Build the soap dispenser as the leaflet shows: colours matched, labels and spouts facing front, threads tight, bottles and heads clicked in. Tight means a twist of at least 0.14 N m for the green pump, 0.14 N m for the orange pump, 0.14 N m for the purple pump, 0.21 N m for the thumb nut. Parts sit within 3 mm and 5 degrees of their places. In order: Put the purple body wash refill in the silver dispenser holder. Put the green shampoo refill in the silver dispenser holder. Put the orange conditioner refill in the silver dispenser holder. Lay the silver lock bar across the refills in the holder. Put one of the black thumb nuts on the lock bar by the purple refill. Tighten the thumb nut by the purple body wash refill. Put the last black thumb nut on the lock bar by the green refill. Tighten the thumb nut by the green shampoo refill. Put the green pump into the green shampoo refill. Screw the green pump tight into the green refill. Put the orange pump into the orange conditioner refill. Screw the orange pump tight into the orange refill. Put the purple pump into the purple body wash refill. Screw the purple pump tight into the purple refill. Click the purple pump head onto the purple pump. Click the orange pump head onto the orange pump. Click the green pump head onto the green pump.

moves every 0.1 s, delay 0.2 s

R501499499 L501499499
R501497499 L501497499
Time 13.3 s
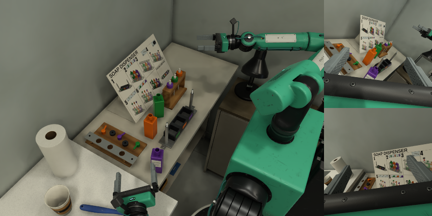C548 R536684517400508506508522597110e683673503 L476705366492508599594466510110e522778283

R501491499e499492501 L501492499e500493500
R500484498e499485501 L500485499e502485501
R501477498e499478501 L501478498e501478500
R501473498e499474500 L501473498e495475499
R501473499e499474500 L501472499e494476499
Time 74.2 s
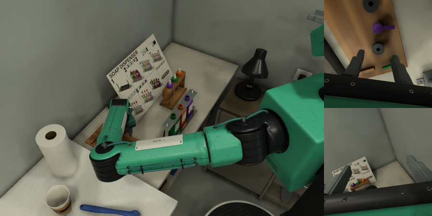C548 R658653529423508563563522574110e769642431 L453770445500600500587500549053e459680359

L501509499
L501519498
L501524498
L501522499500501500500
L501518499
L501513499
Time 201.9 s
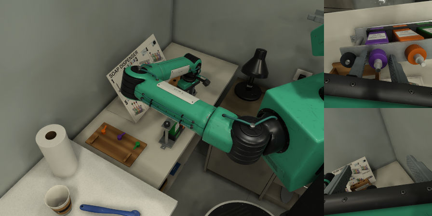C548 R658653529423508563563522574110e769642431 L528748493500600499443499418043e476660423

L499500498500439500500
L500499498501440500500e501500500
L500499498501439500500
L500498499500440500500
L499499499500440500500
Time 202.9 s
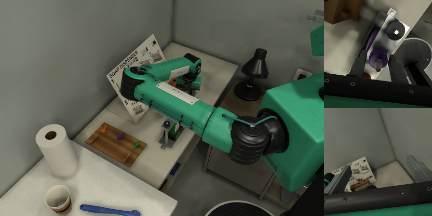C548 R658653529423508563563522574110e769642431 L528748493500600499600500501043e475661422

L499499498500440500500
L499499498500439500500e500501500
L500499498501439500500
L500499499501440500500
L500500499500440500500e501501502
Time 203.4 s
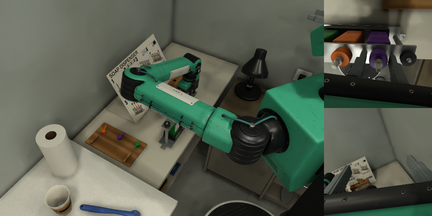C548 R658653529423508563563522574110e769642431 L528748492500600500545501589043e475662422

L499499499500439500500
L500498499500447500460
L499499498500488500460
L499500498500532500466
L499500499500556500500e502498503
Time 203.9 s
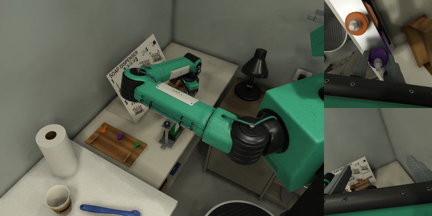C548 R658653529423508563563522574110e769643431 L528747493499600500465500594033e475662422

L499500499500561500500
L499500499500561500500
L499500499500561500500
L499500499500561500500e501498502
L499500499500560500500
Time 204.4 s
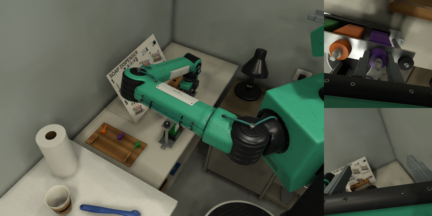C548 R658653529423508563563522574110e769643431 L528748493500600500564500577032e475662422

L499500499500560500500
L499500499500561501500
L499500499500561501500e501498502
L499500499500560500500
L499500499500560500500
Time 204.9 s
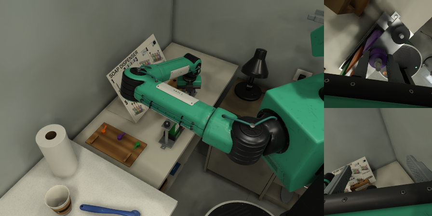C548 R658653529423508563563522574110e769642431 L528748492500600500598500478032e475661422

L499500499501561501500e501498501
L499500499501561500500
L499500499501560500500
L500500499501560500500
L500500499501561500500e502499502
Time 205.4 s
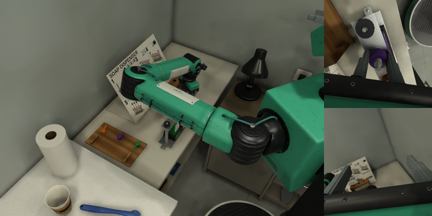C548 R658653529423508563563522574110e769642431 L528748492500600499527499404032e475661422

L500500499501561500500
L500500499501561500500
L499500499501561500500
L499500499501560500500e501499501
L499500499501560500500
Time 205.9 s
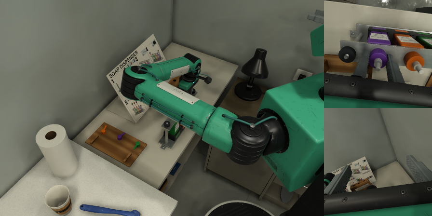C548 R658653529423508563563522574110e769643431 L528748493500600499426499432032e476661423

L499500499501561500500
L499500498500561500500
L499500498500557500500e500499500
L499500498500536500500
L500500499500514500500
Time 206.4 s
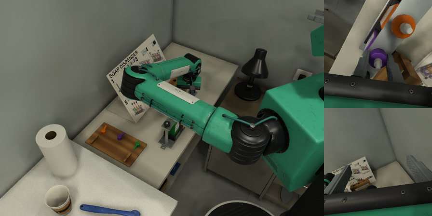C548 R658653529423508563563522574110e769642431 L528748493500600499405500532032e476660423

hold
hold
hold
L499500498
L499500498500488499511
L499500498500466499500
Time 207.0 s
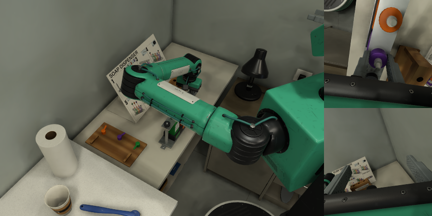C548 R658653529423508563563522574110e769642431 L528748493499600499410500544032e476660423

L499499499500450500500e501500501
L500499499500444500500
L500499499500443500500
L500500498500443500500e500500500
L500499499501443500500
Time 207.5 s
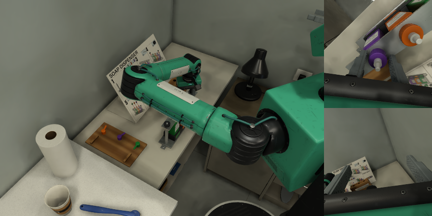C548 R658653529423508563563522574110e769643431 L528749492500600499407500464043e476661423

L500498499501443500500
L499499498500443500500
L499499499500443500500e501500501
L499500499500443500500
L500499499500444500500
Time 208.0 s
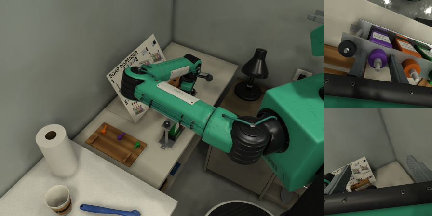C548 R658653529423508563563522574110e769642431 L528749492500600499483499401043e476661422

L500499499500443499500e500502501
L499499499501443500500
L499500498501443500500
L500499498500444500500e500501501
L499499498500443500500
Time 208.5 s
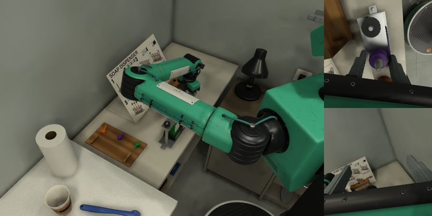C548 R658653529423508563563522574110e769642431 L528749493500600500575500434043e475661422

L499499499500443500500
L500499499500443500500e500501500
L500500499500444500500
L500500499500468500485
L499500498500512500500
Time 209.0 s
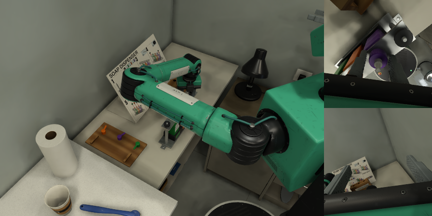C548 R658653529423508563563522574110e769642431 L528748493500600500595500530043e475662422

L499499498500545500500
L500499498500557500500e501496502
L499499498500558500500
L499499498500558500493
L499499498500557500500
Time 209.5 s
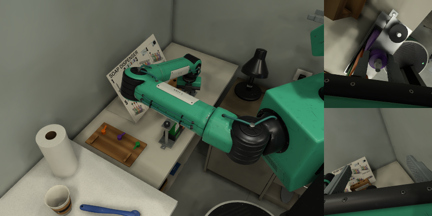C548 R658653529423508563563522574110e769642431 L528749493500600500595500468033e476661422

L499499498500557500504
L499499498500558500500e501498502
L499500498500558500500
L499500499500558500500
L499500499500558500500
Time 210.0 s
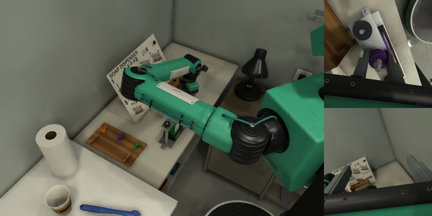C548 R658653529423508563563522574110e769642431 L528749493500600500520500402033e476661422

L499499499500552500500e500499502
L499499499500542500500
L499499499500528500500
L500499499500514500500
L500499498
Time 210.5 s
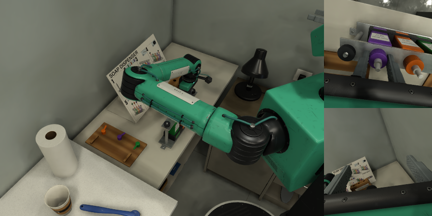C548 R658653529423508563563522574110e769642431 L528749493500600499443499418033e476661423

hold
hold
L500499498500501500510
hold
hold
hold
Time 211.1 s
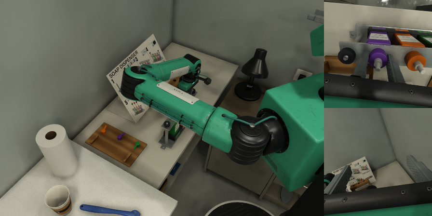C548 R658653529423508563563522574110e769642431 L528749492500600499440499420043e476661423

hold
hold
L499484499
L497467498501498500500
L489452494501494500500e491475485
L477451487500489500500e487475477
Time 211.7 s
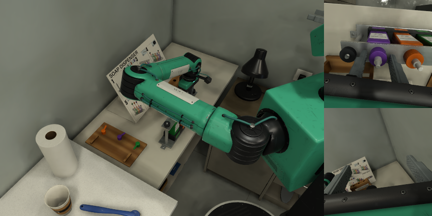C548 R658653529423508563563522574110e769642431 L528743493500600500440500420043e475658421

L460466480500481499500e481483465
L447488474500474499500e478494457
L440507472499471500500
L440516472499472500500
L441519473500472500500
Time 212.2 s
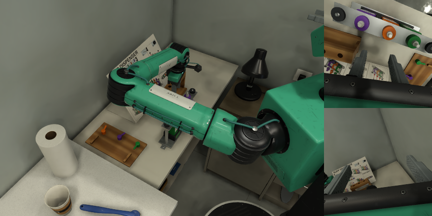C548 R658653529423507563563522574110e769643431 L507730483500600500473500404043e465651402

L442519473500472500500
L442519472500471500500e490508463
L442520472500471500500e493506468
L441519473500472501500
L442520473500472501500
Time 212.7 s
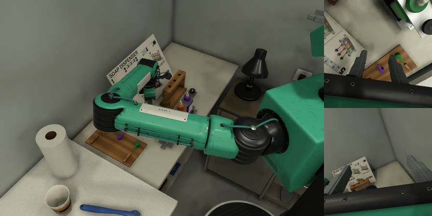C548 R658653529423508563563522574110e769643431 L476741469501600500524500403043e459656381

L444524473500473500500
L448530475500475500500
L458541480500480500500e500513497
L471548486500486501500e501513507
L486544493500492501500
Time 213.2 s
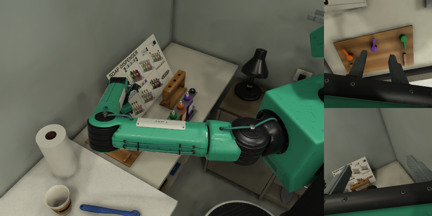C548 R658653529423508563563522574110e769643431 L449756456501600500564499424043e457662371

L496532498
L501516499
L501505499
hold
hold
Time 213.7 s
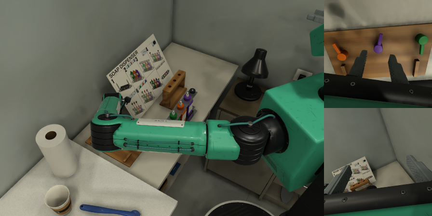C548 R658653529423508563563522574110e769642431 L445770454500600499570499428043e458667375

L501499500
hold
L501499500
L502499501
hold
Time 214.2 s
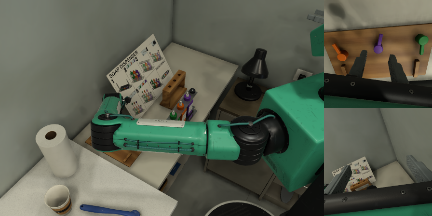C548 R658653529423508563563522574110e769642431 L445770454500600500570499428043e458667375

hold
hold
L500509499
L500518499
L501523499
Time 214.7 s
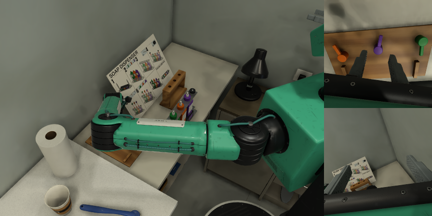C548 R658653529423508563563522574110e769642431 L445771455500600500570500428043e458668376

L500521499
L500518499
L500513498
L501506499
hold
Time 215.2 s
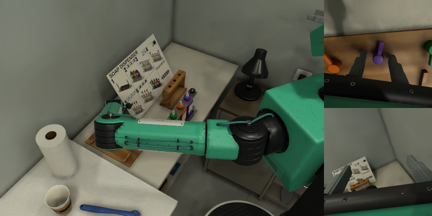C548 R658653529423508563563522574110e769642431 L445782454500600499570499428043e459673379

hold
L500499499500500500460
L500499499500500500460
L501499499500500500460
hold
L500499499
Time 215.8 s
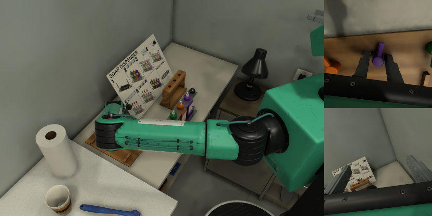C548 R658653529423508563563522574110e769642431 L445783454500600499570499428021e459673380

hold
hold
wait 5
L500485499
L502470499500501500500
L507454502500503500500
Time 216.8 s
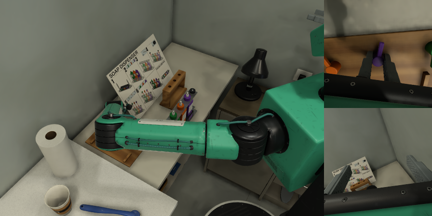C548 R657653529423508563563522574110e769642431 L445781454500600499570499428021e459672379

L515446505500507500500e497477489
L527448511500512500500e498477496
L539455517500517500500
L548466521499521500500
L553473523499523500500
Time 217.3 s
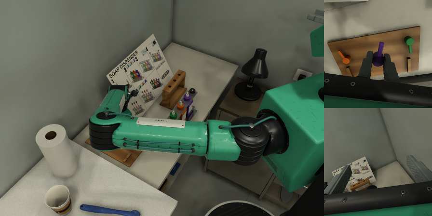C548 R658653529423507563563522574110e769643431 L456757459500600500557500418021e458662374

L555479524500525500500
L556481524500525500500e506492532
L556482523500525499500e508492536
L556481524500525499500e510492538
L555481524501525500500e512491538
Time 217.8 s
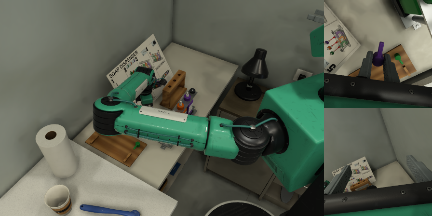C548 R658653529423508563563522574110e769642431 L484745472500600499516499401021e460657388

L555481524501525500500
L556481523500525500500
L556482523500524499500
L554483523500524499500
L549486521500523500500e523493540
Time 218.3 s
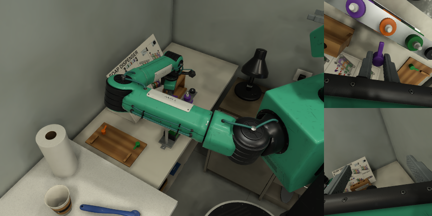C548 R658653529423508563563522574110e769643431 L513736485500600500471500404021e467653408

L535498515500516500500
L519509507500509500500
L506511501
hold
hold
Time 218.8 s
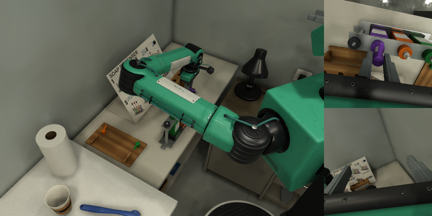C548 R658653529423508563563522574110e769642431 L529736493500600499448499414021e475653421

hold
hold
hold
hold
hold
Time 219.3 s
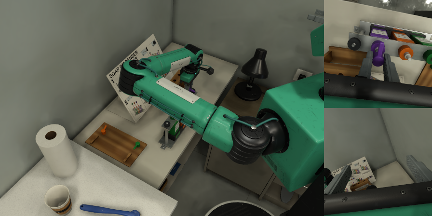C548 R658653529423508563563522574110e769642431 L529736493500600499449499414021e475653421

hold
L499500498
L499502498
L499504499
L499505499501500499500
L499505498
L499504498
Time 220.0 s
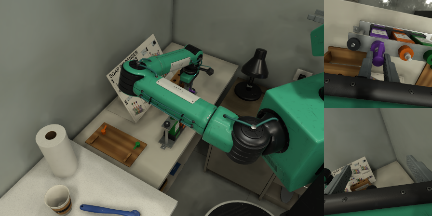C548 R658653529423508563563522574110e769642431 L528737493500600500449500414021e475654421

L499504498
L499504499
L499504499
hold
hold
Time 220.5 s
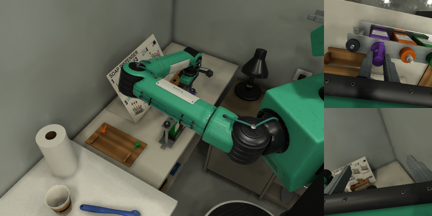C548 R658653529423508563563522574110e769642431 L528739493501600500449501414021e475655421

hold
L499502498
L499504498
L499506498
L499507498
L499508498
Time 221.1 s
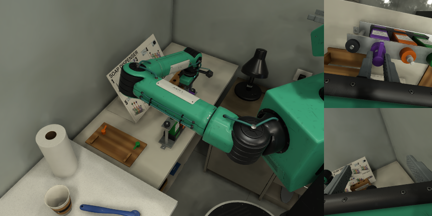C548 R658653529423508563563522574110e769642431 L528740493501600500449501414021e475656421

L499509498
L499511498
L499511498
L499510498
hold
